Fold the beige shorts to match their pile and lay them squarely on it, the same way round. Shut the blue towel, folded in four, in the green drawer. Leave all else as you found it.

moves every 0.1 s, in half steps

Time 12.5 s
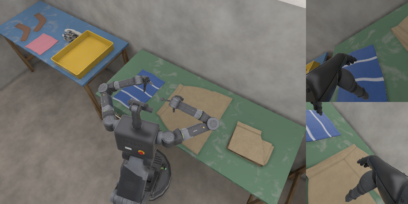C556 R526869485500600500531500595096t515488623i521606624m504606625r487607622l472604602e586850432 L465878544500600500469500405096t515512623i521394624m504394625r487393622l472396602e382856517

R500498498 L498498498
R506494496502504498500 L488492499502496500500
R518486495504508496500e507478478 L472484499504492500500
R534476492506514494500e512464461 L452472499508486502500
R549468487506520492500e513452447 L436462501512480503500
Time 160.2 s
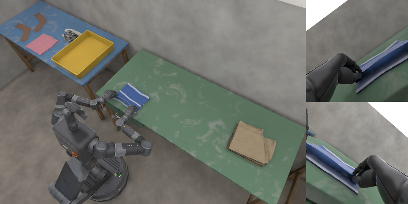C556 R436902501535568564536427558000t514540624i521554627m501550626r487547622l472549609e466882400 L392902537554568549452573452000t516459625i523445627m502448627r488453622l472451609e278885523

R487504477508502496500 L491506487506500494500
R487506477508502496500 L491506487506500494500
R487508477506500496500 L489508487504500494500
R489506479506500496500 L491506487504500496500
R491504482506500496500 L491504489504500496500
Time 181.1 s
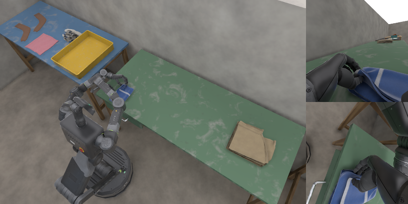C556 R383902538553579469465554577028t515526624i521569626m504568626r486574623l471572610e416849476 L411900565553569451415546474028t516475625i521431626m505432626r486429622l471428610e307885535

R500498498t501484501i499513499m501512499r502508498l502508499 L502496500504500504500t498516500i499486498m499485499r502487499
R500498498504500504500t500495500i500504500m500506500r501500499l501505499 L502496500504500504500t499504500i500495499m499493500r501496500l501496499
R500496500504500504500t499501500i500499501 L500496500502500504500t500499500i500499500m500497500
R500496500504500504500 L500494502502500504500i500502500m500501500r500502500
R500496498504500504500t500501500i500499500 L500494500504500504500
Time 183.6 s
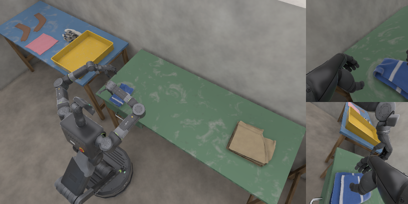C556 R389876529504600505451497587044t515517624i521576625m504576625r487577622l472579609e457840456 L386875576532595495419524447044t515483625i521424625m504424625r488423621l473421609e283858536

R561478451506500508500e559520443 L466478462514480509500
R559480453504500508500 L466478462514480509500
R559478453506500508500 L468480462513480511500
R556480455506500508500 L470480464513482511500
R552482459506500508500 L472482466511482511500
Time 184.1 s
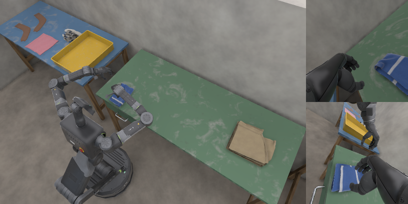C556 R403871518496599510452489587044t515517624i521576625m504576625r487577622l472579609e470844440 L378871568524597511427525437044t515483625i521424625m504424625r488423621l473421609e275854533

R544484464504500506500 L475484471510484509500
R536486470502500504500 L479486477508488506500
R529488475502500502500 L483490481506492504500
R519492485 L489494487504496502500
hold
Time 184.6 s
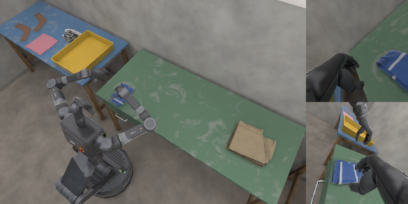C556 R410868512494599513452486587044t515517624i521576625m504576625r487577622l472579609e476846431 L373869564519597518431526433044t515483625i521424625m504424625r488423621l473421609e272852531

hold
hold
B498498503
B492492513
L500496496 B484483527
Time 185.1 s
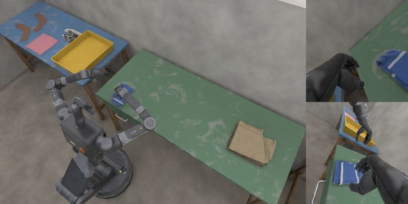C556 R408869512493599512450487585044t515517624i521576625m504576625r487577622l472579609e476846431 L370869562518597518433526431044t515483625i521424625m504424625r488423621l473421609e271852528

B476474541
B469466552
B463459562
B459454570
B457452574
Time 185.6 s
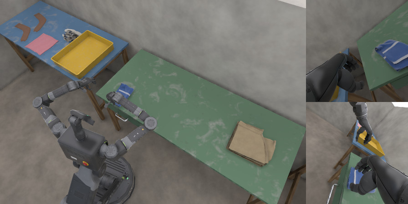C556 R393868495491599510432486572044t515517624i521576625m504576625r487577622l472579609e477846431 L345868536514597522449526418044t515483625i521424625m504424625r488423621l473421609e256852486

B457451575
B458452573
B461455568
B464459562
B469466553
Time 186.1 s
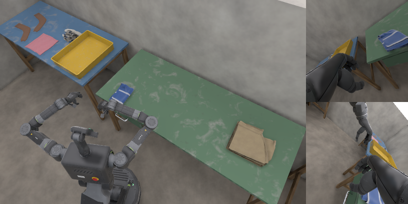C556 R381868473489599508416486553044t515517624i521576625m504576625r487577622l472579609e478846433 L324868500508597525471526408044t515483625i521424625m504424625r488423621l473421609e250852428

B476475540
B484483527
R498500502 B493492512
hold
hold
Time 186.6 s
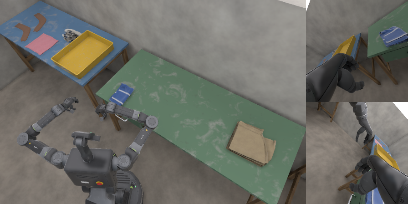C556 R378868467488599507413486547044t515517624i521576625m504576625r487577622l472579609e478846434 L320868491506597525478526406044t515483625i521424625m504424625r488423621l473421609e252852409

hold
hold
hold
hold
R510498509t500498500i500502500m500502500r500502500l500501500 L514512493504504498500t500498500i500501500m500501500r500501500l500502500
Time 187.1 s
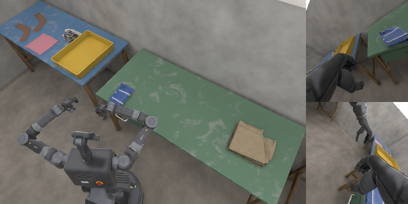C556 R378868467488599507413486547044t515517624i521576625m504576625r487577622l472579609e478846434 L320868491506597525478526406044t515483625i521424625m504424625r488423621l473421609e252852409

R521498519500502500500t500493500i500507500m500507500r500507500l501504500 L529526487508506496500t500496500r500503500l500503500
R529498530500504500500r500507500 L539540482514510493500t501486497i500507499m500503499
R530500532500506500500l500504500 L543542482518512491500t500498500i500501500m500500501
R534500534500506500500l500504500 L547548480520514491500t501489498i500506499m500504500
R536500536500506500500 L549550481520516491500t500506501i500499500m500501500
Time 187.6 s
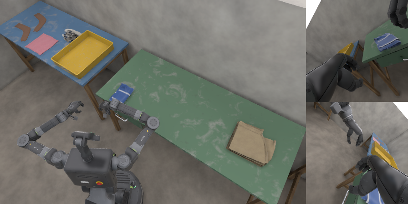C556 R386868475488599507415486551057t515511624i521583625m504583625r487584622l473585609e481848432 L330878488515592537471540413030t515473623i521429625m504427625r488426621l472424609e250857406

R538498538500506500500 L553552479523516489500m500501500
R538498540500506500500 L553554479523516489500i500497501
R538498540500506500500 L553554479523516489500i500499501
R540500540500506500500 L555556479523516489500
R540500540502506500500 L555556479523516489500
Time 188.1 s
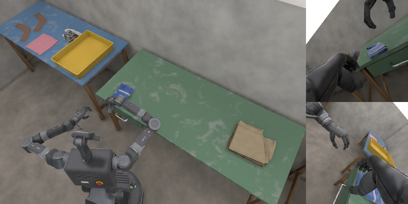C556 R395868485489599507417486555057t515510624i521583625m504583625r487584622l473586609e483849430 L344892483529581551464558427038t515479624i521427626m504427625r488426621l472424609e251866404

R540498540502508500500 L555554479522516491500
R538498540500508500500e504496496 L553554481522516491500
R538500542500506500500e504496496 L555554481523516489500e524570497
R536502542500506500500 L557554485521516489500e530578494
R536504542500506500500 L559550489521516487500e539588488
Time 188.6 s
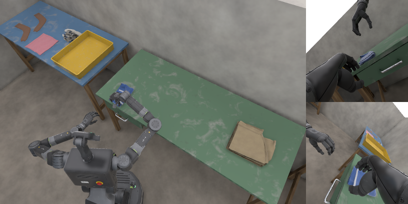C556 R404869496489599508421486559057t515510624i521583625m504583625r487584622l473586609e484849430 L358905480543568559461573444038t515480624i521427626m504427625r488426621l472424609e256883404

R534506542 L560548493521514485500e547600480
R532510542502502502500 L560548495521514485500
R532514542502502502500 L564546497521514483500
R530514542 L564540499521514483500
R522512535 L556534499517510487500
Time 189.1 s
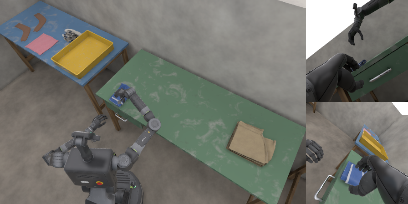C556 R411872506488599509422485561057t515510624i521583625m504583625r487584622l473586609e483851431 L373914479558552563466585461038t515480624i521427626m504427625r488426621l472424609e273911395

R517510527502500502500 L542528502513506491500
R515508521 L528526501508504492500
R515510521 L526532501508506492500
R517512527502500500500 L536528504513510489500
R518516535502500500500 L548532508515510487500e613518490
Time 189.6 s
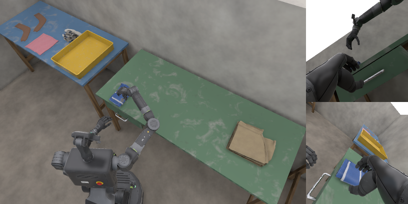C556 R416875513487599510422484560057t515510624i521583625m504583625r487584622l473586609e480853432 L383922480566540563471592472038t515480624i521427626m504427625r488426621l472424609e311933375

R522516535 L552530511513508489500e578506510
R520514533502500502500 L547524514508504494500e543500524
R515512527 L539518518e521498529
R513510523 L531516518e509498528
R507504512 L517508511500500500500e503498520
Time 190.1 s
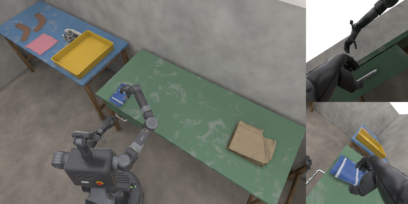C556 R420879521486598510422483560057t515510624i521583625m504583625r487584622l473586609e477855435 L393928484569534563474594477038t515480624i521427626m504427625r488426621l472424609e323933379

Le500498508
R500498498 L500498500
hold
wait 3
R498496500 L498498498
hold
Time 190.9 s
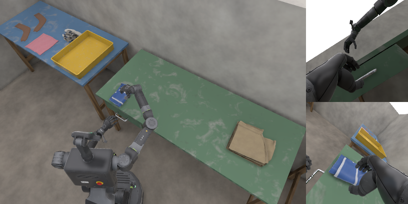C556 R420879521486598511422483560057t515510624i521583625m504583625r487584622l473586609e476855435 L394928485569535563474594477038t515480624i521427626m504427625r488426621l472424609e322933380

R498496498
R500496498
hold
hold
L502500502
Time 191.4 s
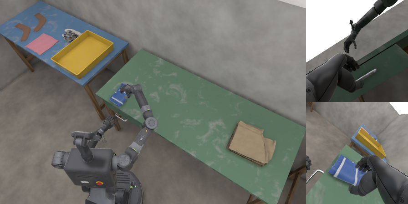C556 R420878521486598511422483560057t515510624i521583625m504583625r487584622l473586609e476855435 L394928485569535563474594477038t515480624i521427626m504427625r488426621l472424609e322933380

L508502506
L513504513
L517508515
L517510517
L519508517
